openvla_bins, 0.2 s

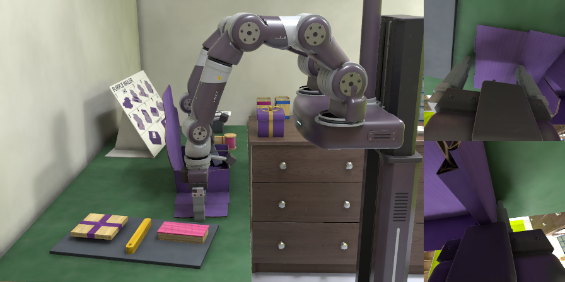R 19 66 1629, 42 87 26, 1 -29 96, 14. L -32 180 1294, 4 94 34, 2 -35 94, 94. Base. Camera 561, -2 -96 -29

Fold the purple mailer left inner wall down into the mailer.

128 128 128 128 128 128 27 129 127 128 128 128 128 255 128 128 128
